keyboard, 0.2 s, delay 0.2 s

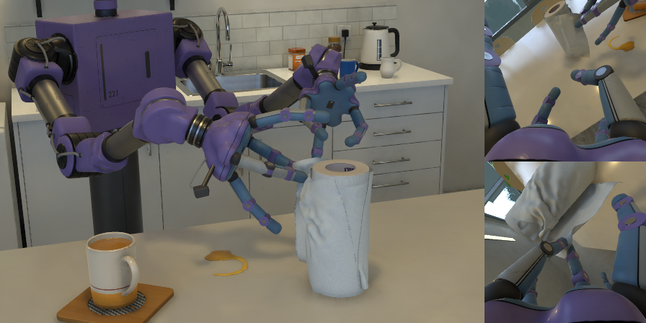R 90 426 1315, 90 38 -20, 22 0 98, 0, tips 0 -8 181, 115 0 177, 0 9 183, -116 0 177. L 187 419 1537, 2 41 -91, -95 -26 -14, 37, tips 0 29 179, 146 0 157, 0 -28 179, -145 0 159. Camera 1633, -1 29 96, 100 2 0

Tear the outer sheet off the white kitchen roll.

R> d12 r4 w11 e2
